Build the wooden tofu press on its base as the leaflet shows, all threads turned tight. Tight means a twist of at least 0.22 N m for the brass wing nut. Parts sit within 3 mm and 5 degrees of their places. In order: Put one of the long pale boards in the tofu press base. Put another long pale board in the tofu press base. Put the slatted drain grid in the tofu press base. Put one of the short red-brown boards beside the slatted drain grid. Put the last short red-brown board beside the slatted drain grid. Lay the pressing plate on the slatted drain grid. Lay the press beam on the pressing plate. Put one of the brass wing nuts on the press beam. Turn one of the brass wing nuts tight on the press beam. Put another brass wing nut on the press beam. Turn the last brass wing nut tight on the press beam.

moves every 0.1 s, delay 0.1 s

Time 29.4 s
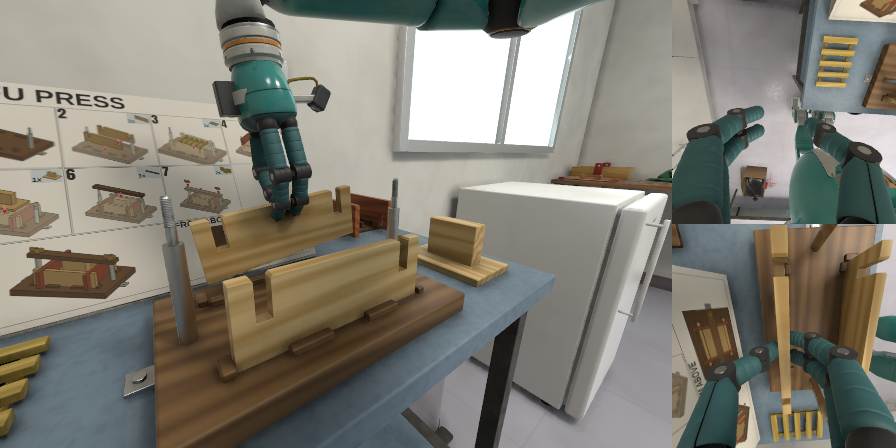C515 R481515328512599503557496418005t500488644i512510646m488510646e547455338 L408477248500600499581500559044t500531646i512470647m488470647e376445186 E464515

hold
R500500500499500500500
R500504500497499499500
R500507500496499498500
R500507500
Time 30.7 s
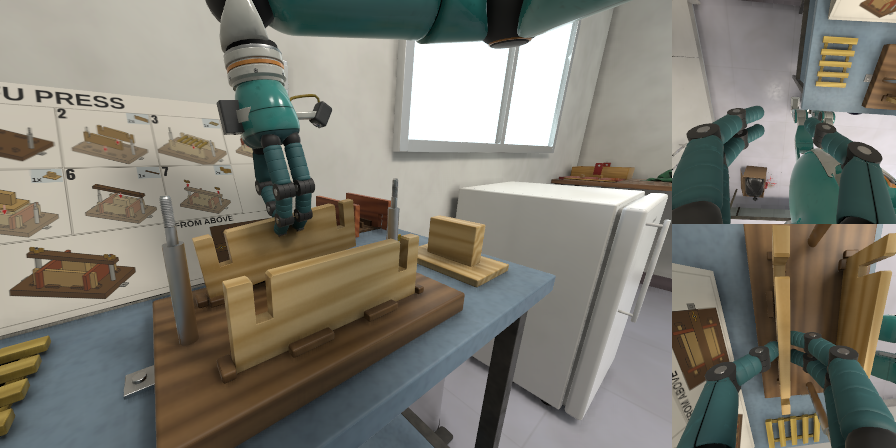C515 R482519327513599499558491419004t500488644i512511646m488510646e548458338 L408477248500600499581500559044t500531646i512470647m488470647e376445186 E464515

R502505503498500503500
R501504503498499503500
R500503502498499503500
R497502500498499502500
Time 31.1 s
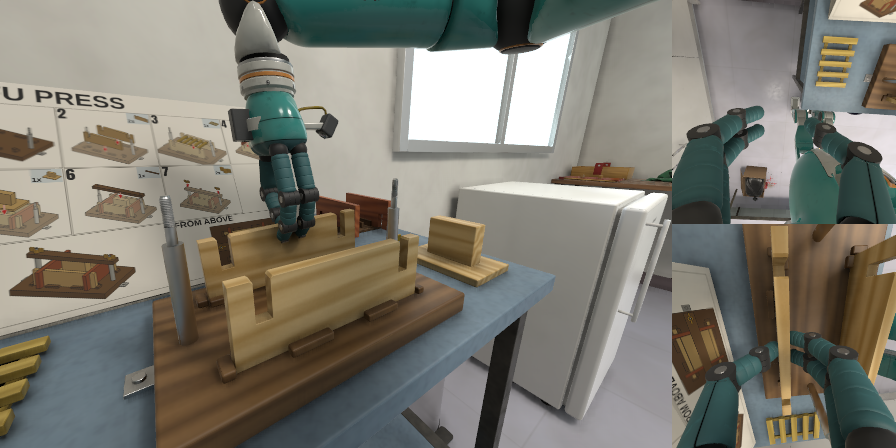C515 R482521328509600496558491419004t500488644i512510646m488510646e551459338 L408477248500600499581500559044t500531646i512470647m488470647e376445186 E464515

R496502500499499501500t500536475i500467480m500467478
R495503502499497501500
R495503503499496501500
R496503502499497502500
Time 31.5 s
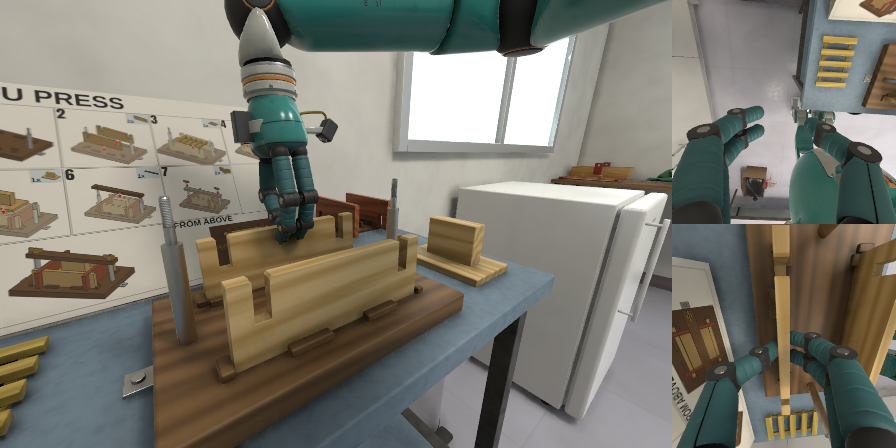C515 R481522329507600493561491421004t500488644i512511646m488510646e551460338 L408477248500600499581500559044t500531646i512470647m488470647e376445186 E464515

R498503501499499502500
R500503499500502502500
R502503498500503502500
R502503498500502501500
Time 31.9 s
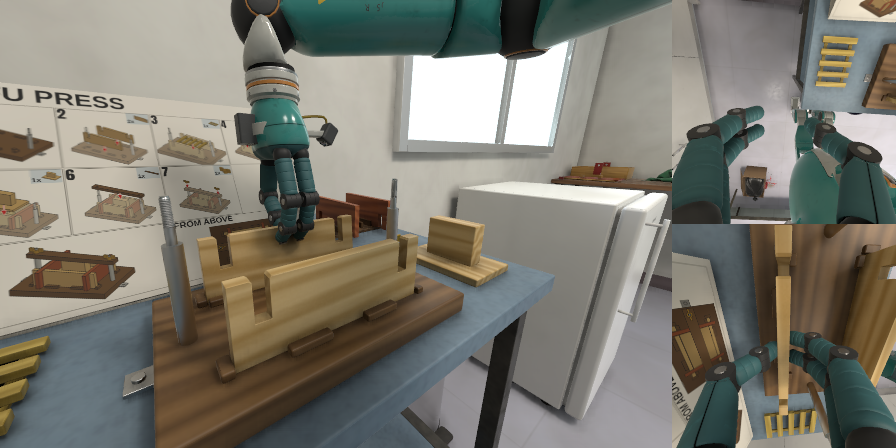C515 R482523329505600492561490421005t500488644i512510646m488509646e553460338 L408477248500600499581500559044t500531646i512470647m488470647e376445186 E464515

R502503499500501500500
R501503499
hold
hold
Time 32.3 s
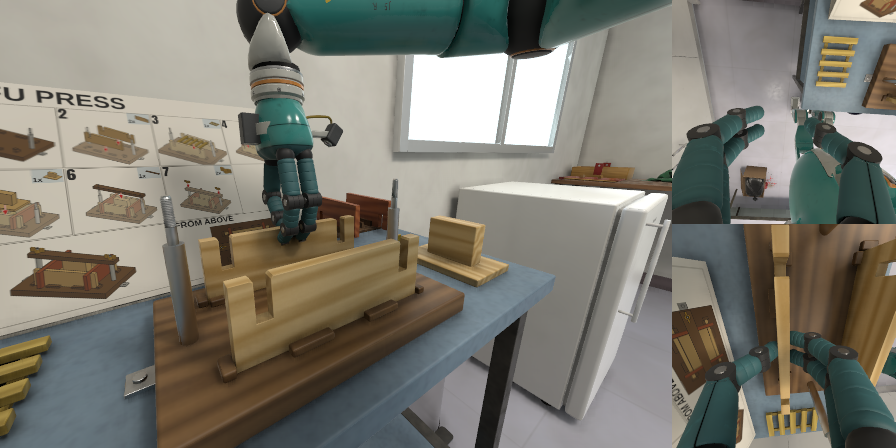C515 R482523329504600492560491420004t500488644i512510646m488510646e554460338 L408477248500600499581500559044t500531646i512470647m488470647e376445186 E464515

R500497500
R500492500e500492499
R499487500501501498500
R498486499503501496500
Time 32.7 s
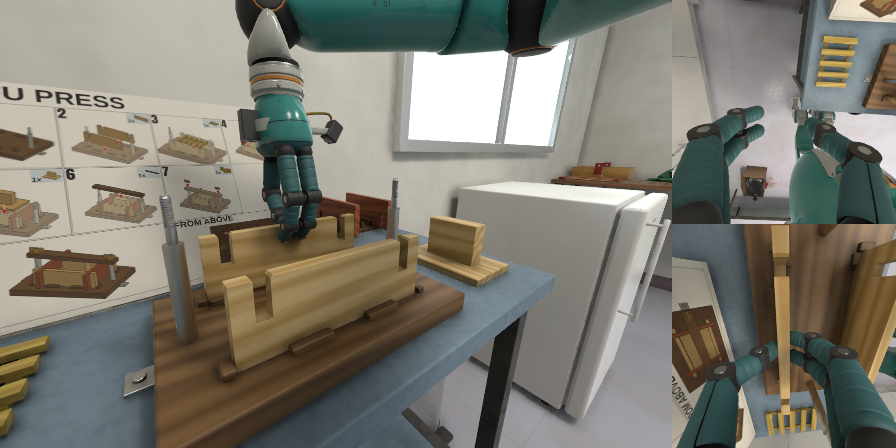C515 R482521329504600492560491420005t500488644i512510646m488510646e554459338 L408477248500600499581500559044t500531646i512470647m488470647e376445185 E464515

R495487498505500494500
R494488498505500493500
R496492499503501495500
hold
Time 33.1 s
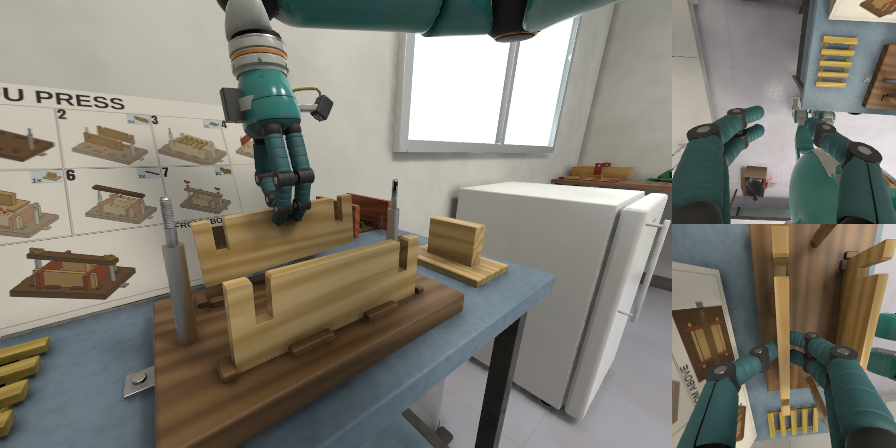C515 R481516328512599498558491419005t500488644i512510646m488510646e548456338 L408477248500600499581500559044t500531646i512470647m488470647e376445186 E464515

R501500500
hold
hold
hold
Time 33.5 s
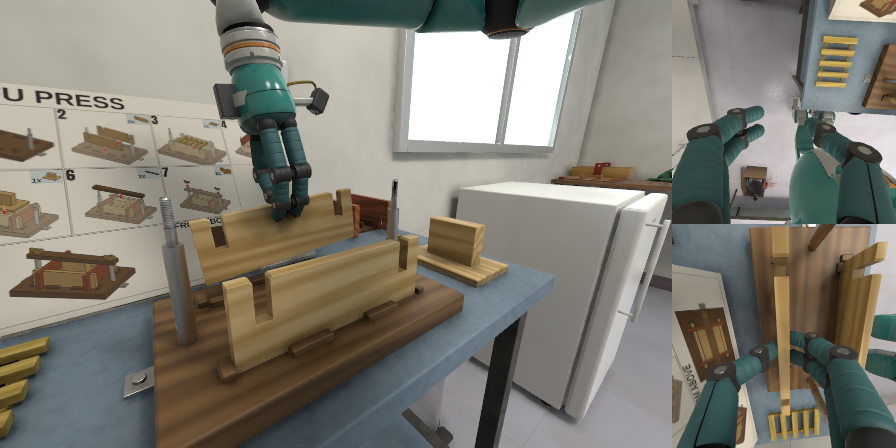C515 R481515328514599499558491419005t500488644i512510646m488510646e547455338 L408477248500600499581500559044t500531646i512470647m488470647e376445185 E464515

R500503499502499500500
R500506499504498500500
R500507499
R500506500
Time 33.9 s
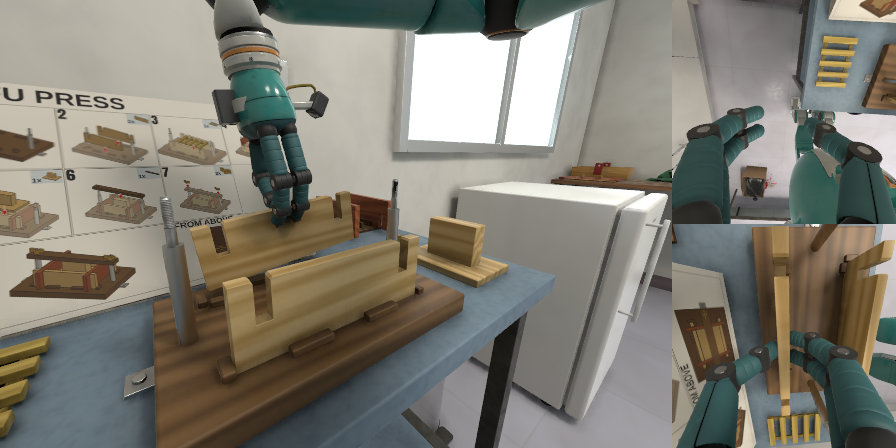C515 R481517328514599502559494420005t500488644i512510646m488510646e546456338 L408477248500600499581500559044t500531646i512470647m488470647e376445186 E464515

R500505500
R500504500
R501502498
R503501496
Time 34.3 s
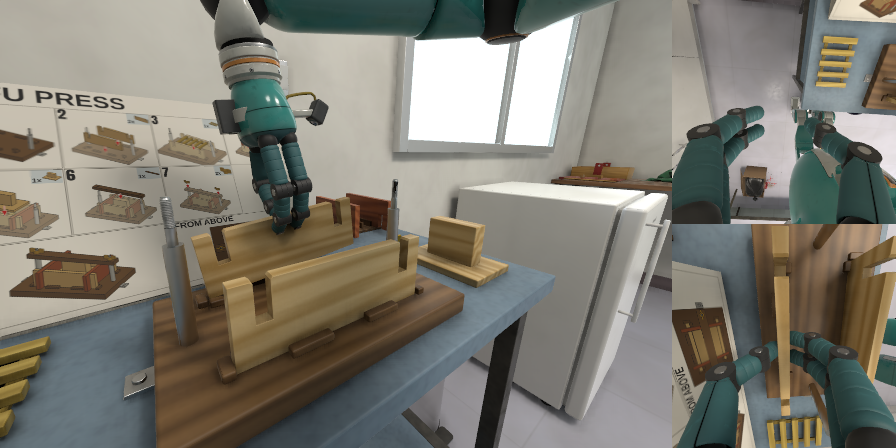C515 R481519328514599502559494420005t500488644i512510646m488510646e546457338 L408477248500600499581500559044t500531646i512470647m488470647e376445185 E464515

R503502497
R502504500499500502500
R502506502498499503500
R502506503497499503500
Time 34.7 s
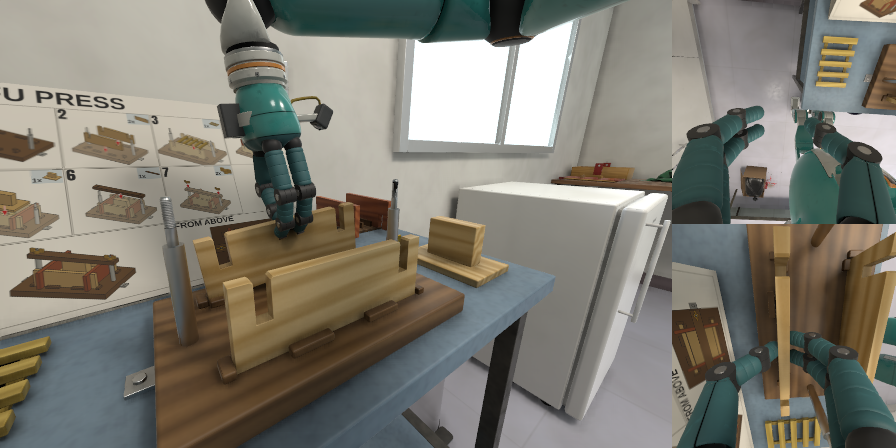C515 R482520327512599502559494420004t500488644i512510646m488510646e548457338 L408477248500600499581500559044t500531646i512470647m488470647e376445185 E464515

R501504503497500503500
R500503502498500503500
R498502501499499502500
R496502500499498501500
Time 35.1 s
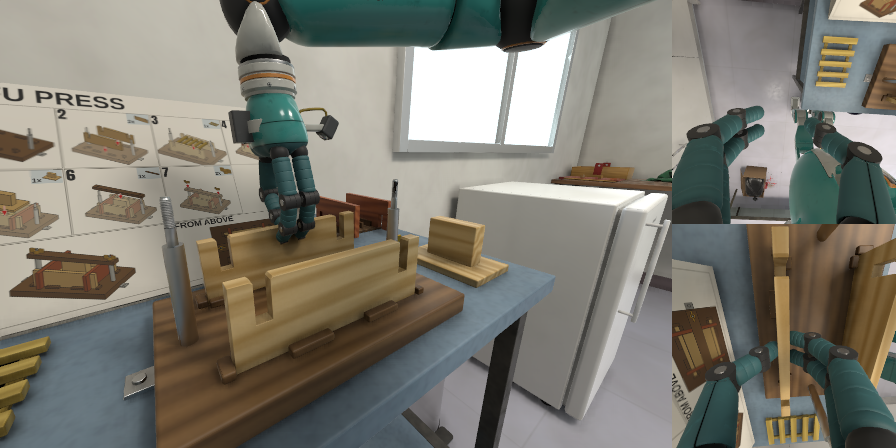C515 R482522328507600498560494420004t500488644i512510646m488510646e551459338 L408477248500600499581500559044t500531646i512470647m488470647e376445185 E464515

R495502501499497501500
R495503503499496501500t500536476i500467479
R496503503499497502500
R498504501499499502500
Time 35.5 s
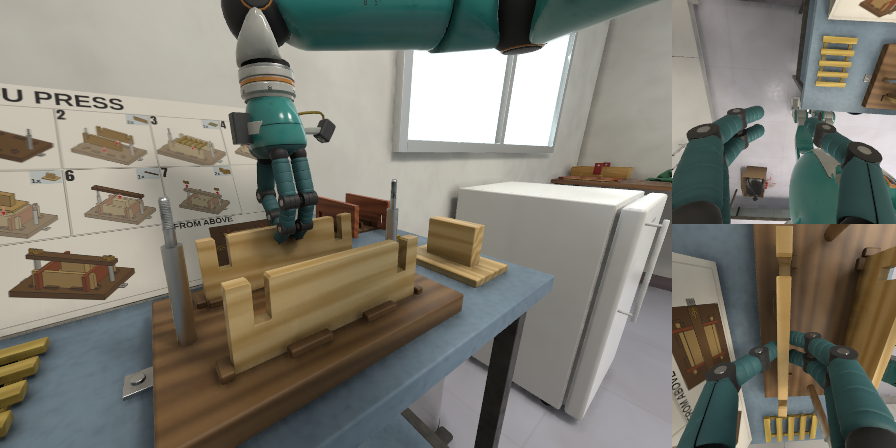C515 R481522329507600497563493423005t500488644i512511646m488509645e551459338 L408477248500600499581500559044t500531646i512470647m488470647e376445186 E464515

R500504499499501502500t500537475m500469480
R502503497500502502500
R502503497500502501500
R502503498
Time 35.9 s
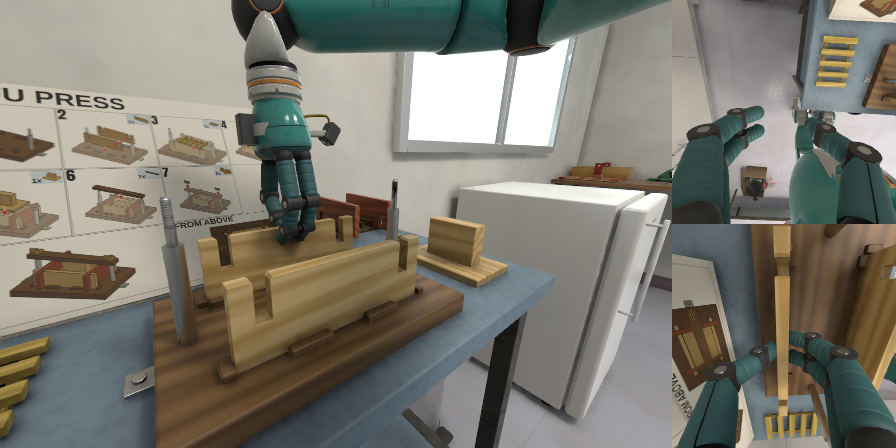C515 R482523329504600496561494421005t500488644i512510646m488509645e553460338 L408477248500600499581500559044t500531646i512470647m488470647e376445186 E464515

hold
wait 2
Rt500521490i500482492m500483492
Rt500501500i500499500m500499500
Rt500498500i500501500m500501500
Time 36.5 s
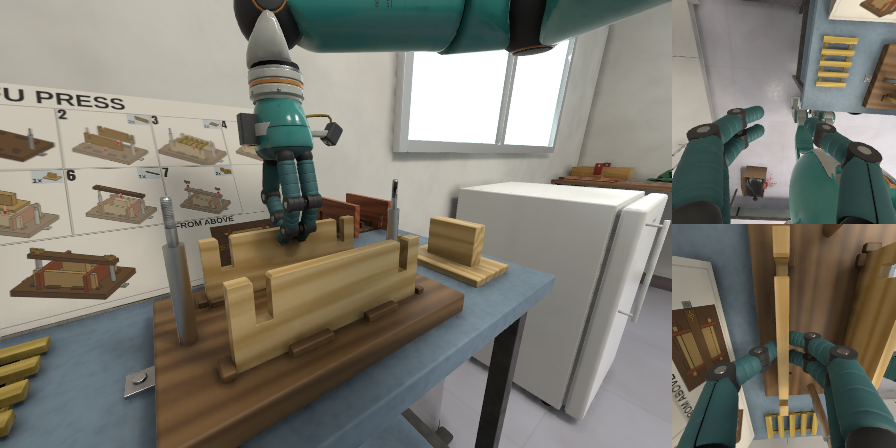C515 R482523329504600496561494421005t500487644i512510646m488509645e554459338 L408477248500600499581500559044t500531646i512470647m488470647e376445186 E464515

Rt500497500i500502500m500502500
R500503500500501500500t500497499i500503499m500503499
R500501500t500494500i500508500m500508500
R500500500500500500500t500493500m500508500
